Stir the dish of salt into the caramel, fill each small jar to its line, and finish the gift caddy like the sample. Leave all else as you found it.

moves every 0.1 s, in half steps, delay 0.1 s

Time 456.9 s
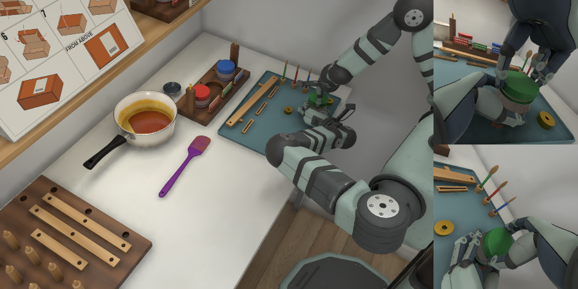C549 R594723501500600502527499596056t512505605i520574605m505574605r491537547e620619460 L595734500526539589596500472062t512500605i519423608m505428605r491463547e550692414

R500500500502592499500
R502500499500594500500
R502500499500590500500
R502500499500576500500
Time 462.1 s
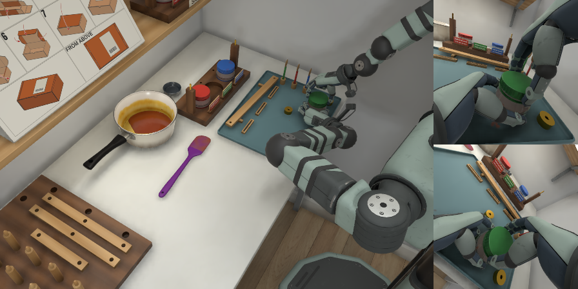C549 R594724501498600501414498552056t513507605i520575606m505575605r491534553e660620483 L595734500526539588596500472061t512499605i519423608m506428605r491463547e550692414

R500500496500540500500r500500498e449486480
R498500496500560500500i498479498r500500498e420482465
R498498496500574500500
R501498497502582499500r500500498
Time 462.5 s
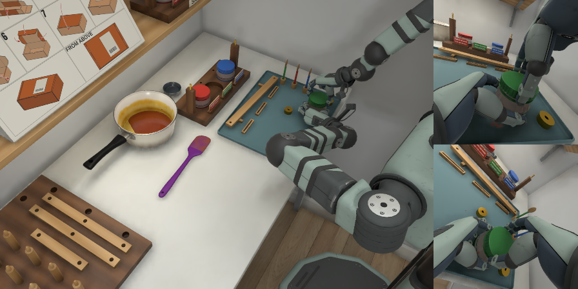C549 R594724501498600501436498577056t512506605i520575605m505575605r491534551e650617479 L595734500526539588596500472061t512499605i519423608m506428605r491463547e550692414

R501498497502588499500
R501498497501594502500r500501498
R501498497501596502500 Lt503460494i500510501m499520496
R502498499501594502500
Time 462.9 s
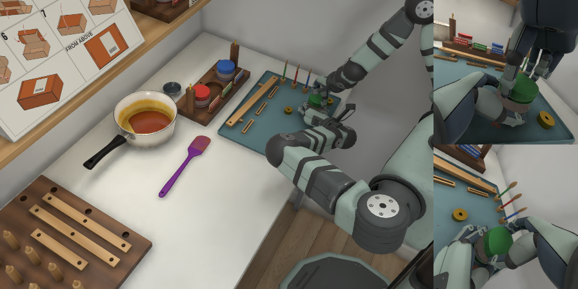C549 R594724500500600502495498600056t512506605i520575605m505574605r491534549e627616463 L595734500526539588596500472061t512499605i519423608m506427605r491463547e551692414

R500498500500594500500r500501499e450534495
R501498497500588500500
R501498497502580499500
R501498497502562499500
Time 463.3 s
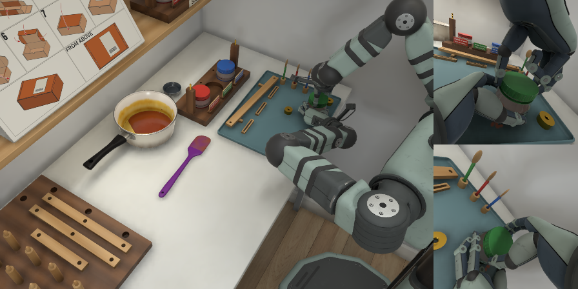C549 R594724501501600501558499582056t512506605i520575605m505574605r491535548e616622460 L595734500526539588596500472062t512499605i520422607m506428606r491463547e551692414

R503496496500542500500
R504496498500530500500
R504498498500526500500t508540489r500501499
R501498497500526500500
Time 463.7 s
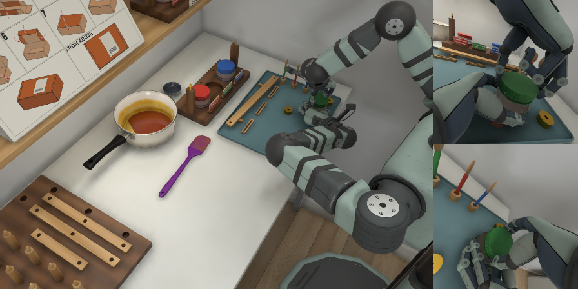C549 R594724501501600501580498560055t509506604i521574606m505575605r491535548e612627462 L595734500527539588596500471062t512500605i520422607m506428606r491463547e550691414

R501498497500526500500
R501498497500526500500
R501498497500526500500t511540489 Lt505460494
R503498496500528500500
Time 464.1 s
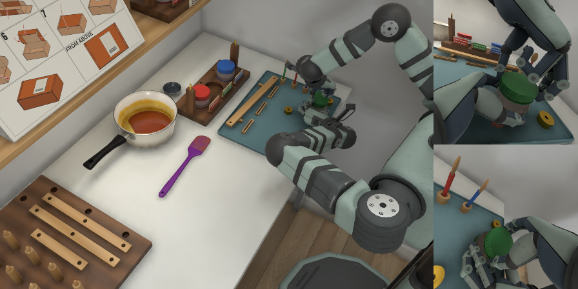C549 R594724501501600501588499547055t508506604i521574606m506574605r491536547e611629464 L595734500527539588596500471062t512500605i520422607m506428606r491463547e550691414

R503498496499528498500
R502498499501524497500
R501498497502516499500t513541489i496479498
R503498496500512500500
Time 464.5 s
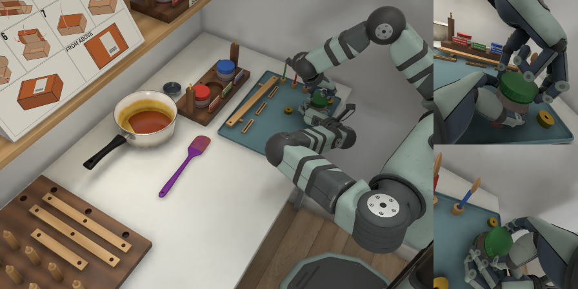C549 R594724501502600501595498530055t509507604i522574606m506574605r491536547e609632465 L595734500527539588596500471062t512500605i520422607m506428606r491463547e550691414

R503498496500512500500
R504498498500512500500
R502498499500512500500t514541488
R501498497500512500500
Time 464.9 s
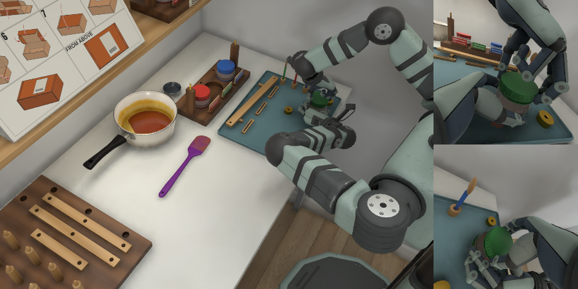C549 R594724501501600500597499524055t509507604i522574606m506574605r491536547e609633466 L595734500528539588595500470062t512500605i520423608m506428606r491463547e550691414

R501498497502512499500 Lt506459494i499509501
R503498496502512499500
R503498496500512500500t516541488i495479497
R502498499500514500500
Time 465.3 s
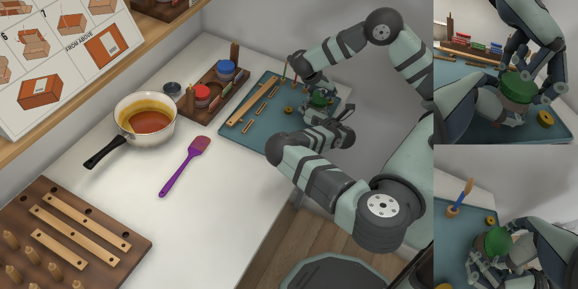C549 R594724500502600501598498520055t509507604i522574606m506574605r491536547e609633466 L595734500528539588595500470062t511500605i520422608m506427606r491463547e550691414

R502498499500514500500
R501498497500514500500t518541488m498479495 Lt508460494m498521495
R501498497500498500500 L501498497500500500500
hold
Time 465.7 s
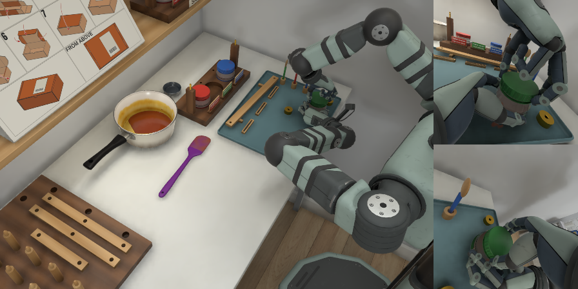C549 R594724501501600500599499514054t509507604i522574605m506574605r491536547e609634467 L595734500528539588595500469062t512499605i520422607m506427607r491463547e550691414

hold
hold
hold
Rt516541487i495478498m499481496
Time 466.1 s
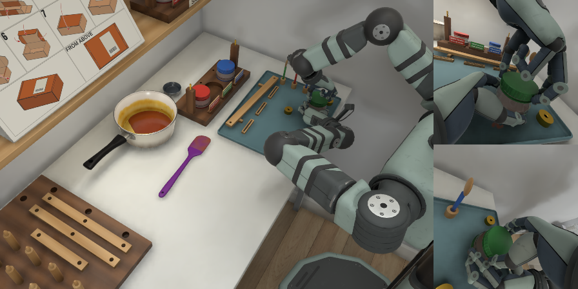C549 R594724501501600500598499518055t512507605i521574605m505573605r491536547e609634467 L595734500530539587595500468062t513499605i519422607m505427607r491463547e549690414

Rt515540489i496478498 Lt506462495
Rt509520498i497490500m500491499 Lt503481500i500504500m499510498
Rt500499500i501500500m501500500 Lt501500500i500499500m500501500
Lt500501500m500499500
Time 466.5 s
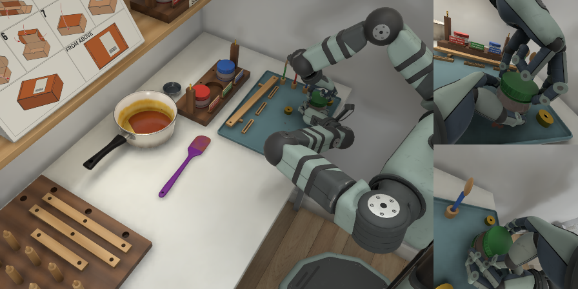C549 R594724501501600500598499518056t511506605i521575605m505574605r491536547e609634467 L595734500530539587595500468063t512500605i519422607m505427607r491463547e549690414

Rt501499500i500501500m500501500 Li500499500
R501500497500486500500t501500500 Lt500500501i500499500m500499500
R503498496500462500500t501500500i500502500m499501500 Lt501501501m500499500
R503498496500434500500t501496500i500505500m500505500r500500501 Lt501503500m500496500
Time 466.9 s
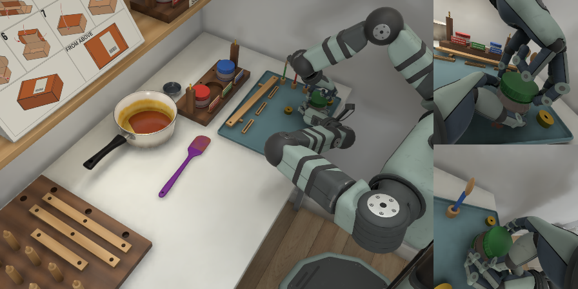C549 R594724501501600500597499524060t511503604i521577605m505575605r491536547e609633466 L595734500528539588595500469067t512502605i519420607m506425607r491463547e550691414

R503498496500412500500t501492500i499509500m500509500r500499504
R503498496500400500500m501509500r500497505 Lm500498500
R504498498500396500500t501496500i499503500m501505500r500498506 Lt499500500
R504498498500394500500t501500500i499499500m501500500 Lt500499500
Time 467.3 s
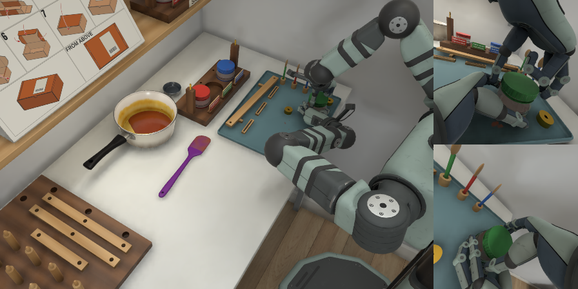C549 R594724500501600501569498572075t512497604i521585605m505583605r491535550e614625461 L595734500528539588595500470071t513505605i519420607m506421607r491463547e550691414

R502498499500394500500i499497500m500498500r500500503
R502498499498396501500t500501500m500497500r500500502
R502498499498396501500i500498500
R503498501501402502500t499500500i500498500
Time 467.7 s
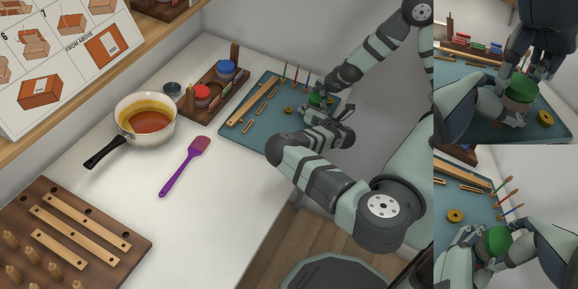C549 R595724500501600501489499599072t513498605i520583605m505582605r491534555e624617462 L595734500528539588595500470070t513504605i519420607m506421607r491463547e550691414

R503498501501412502500m500499500
R500498500500428500500e605514574 Lt500501500i500497499m500498499r500501503
R500498500500442500500 Lt500502500i500495499m500496499r500501504
R499498498500450500500 Li500495499r500501504
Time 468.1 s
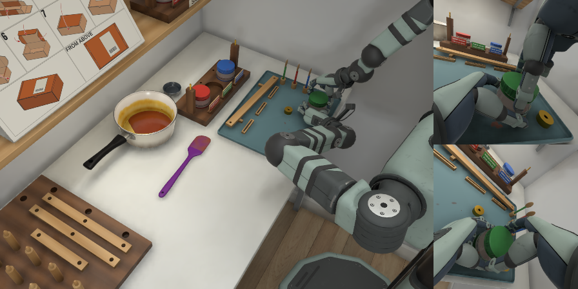C549 R595724501499600501435499576071t513497605i520581605m505581605r491534555e646616476 L595734500528539588595500470071t513504605i519420607m506421606r492464549e550691414

R499498498500452500500 Li501495499r500501502
R501498497500464500500 Lt500501500i501495499m500496500r500501503
Li500496499r500501503
R501498497502496499500 Lm500497499r500501503
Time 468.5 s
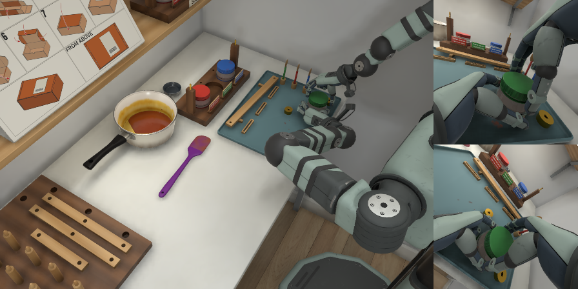C549 R595724501499600501416499554071t513497605i520581605m505581605r491534555e660620484 L596734500528539588595500470078t513506605i520414605m506416606r492465553e550691414

Li500499500
Lt500501500i500501501r500500501
Lr500500501
Li500502500
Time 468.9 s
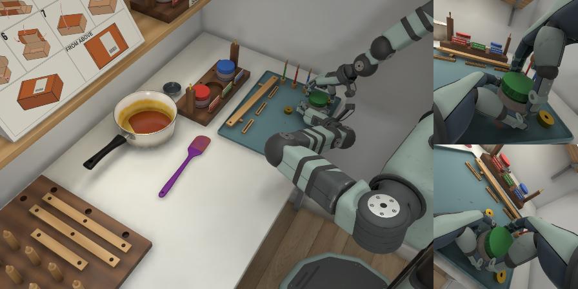C549 R595724501499600501415499553071t513497605i520581605m505581605r491534555e660620484 L595734500528539588595500470080t512507604i520413605m506414605r492466555e550691414

hold
hold
hold
hold
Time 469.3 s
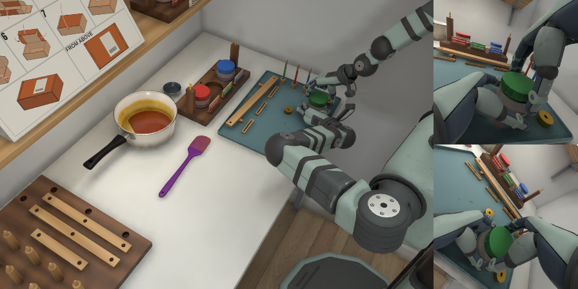C549 R595724501499600501416499554071t513497605i520581605m505581605r491534555e660620484 L595734500528539588595500470078t512507604i519418606m506414605r492466555e550691414

Rt500501500i500499500m500498500
Rt500505500i500496500m500495500
Ri500496500m500495500
Rt500504500i500496500m500499500
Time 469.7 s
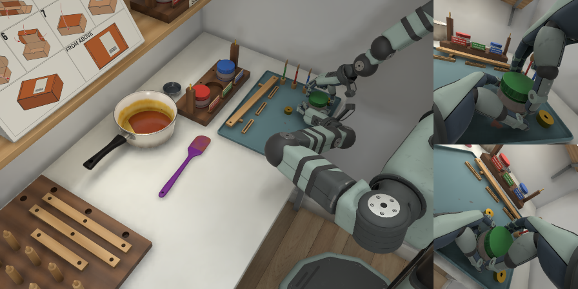C549 R595724501499600501416499554066t513500605i520579605m505579605r491534555e660620484 L595734500528539588595500470078t512507604i519418606m506414605r492466555e550691414

Rt500504500i500496500m500502500
Rt500504500i500496500m500502500
Rt500504500i500501500
Rt500504500i500498500m500497500
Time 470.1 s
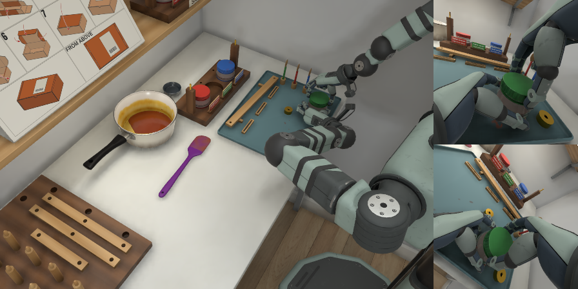C549 R595724501499600501416499554061t513504605i520576605m505579605r491534555e660620484 L595734500528539588595500470078t512507604i519418606m506414605r492466555e550691414

Rt501515499i499492500m500491499r500500498
R499498498t501525497i499485500m500486499
Rt502528496i499484500m500487499r500500497
Rt502530495i499482499m500485498
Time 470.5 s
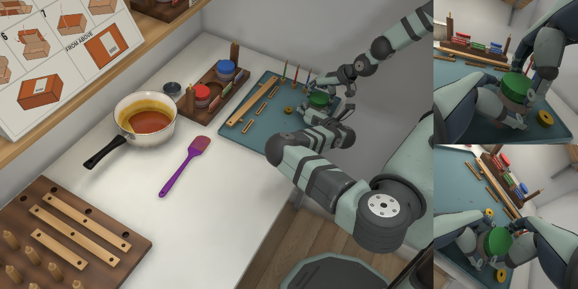C549 R595724501499600501416499554057t513506604i520575605m505576605r491534553e660620484 L595734500528539588595500470078t512507604i519418606m506414605r492466555e550691414

R501496497r500500498 L499496494
R501486497r500500498 L492486472
R498472496r500500498 L485476449
R496456497 L480472436
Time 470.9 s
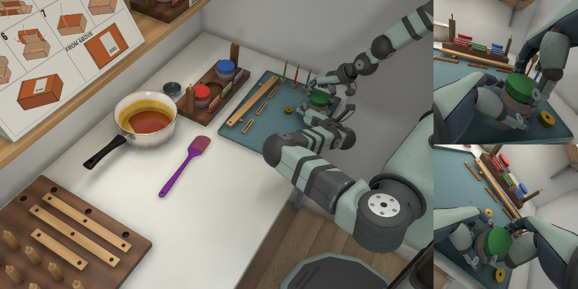C549 R595722501499600501416499554056t512506605i520575605m505575605r491534551e661620483 L594732497528539588595500470078t512507604i519418606m506414605r492466555e548690413

R491442500500498500500r500501498 L481472438
R473434512500496500500 L490482460
R451432526500492500500
R433434536500490500500r500501498
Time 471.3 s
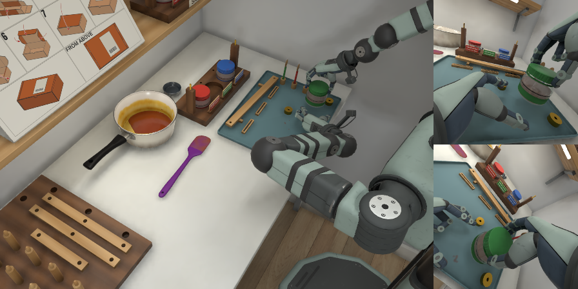C549 R591711503499600501414499552056t512506605i520575605m505575605r491535549e663615478 L591728487528539588595500470078t512507604i519418606m506414605r492466555e540688407

R426444539500490500500
R418460541501488502500
R418476541503488501500
R428488536503490501500
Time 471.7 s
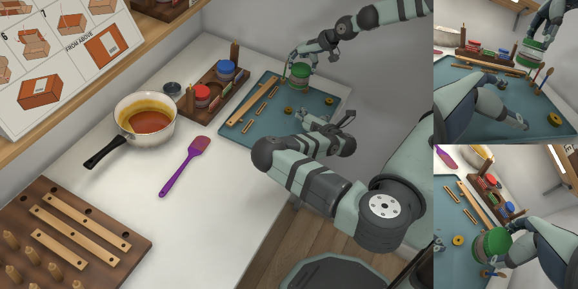C549 R574701512499600501410499544056t512506605i520575605m505575605r491536547e655615477 L591728487528539588595500470078t512507604i519418606m506414605r492466555e540688407

R442494528501492502500
R469496514501494502500
hold
R503496496
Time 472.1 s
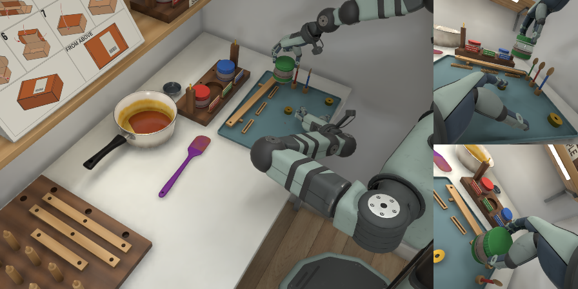C549 R564700517499600501408498539056t512506605i520575605m505575605r491536547e645619480 L591728487528539588595500470078t512507604i519418606m506414605r492466555e541688407

hold
hold
Rt503531494r500501500
L496500497
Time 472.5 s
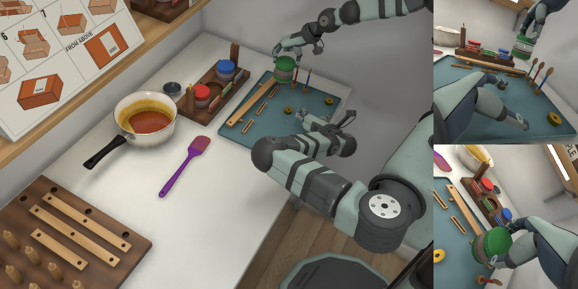C549 R564700517499600502408498539056t512506605i520575605m505575605r491536547e645619480 L591728487528539588595500470078t512507604i519418606m506414605r492466555e541688407

L496500497
R501496497
hold
hold
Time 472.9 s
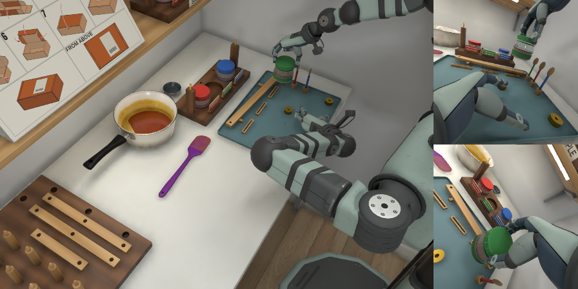C549 R564700517499600502408498539056t513506605i520575605m505575605r491537547e645619480 L591728487528539588595500470078t512507604i519418606m506414605r492466555e540687407

hold
L501498497 B501500501
B508501510
B519502525
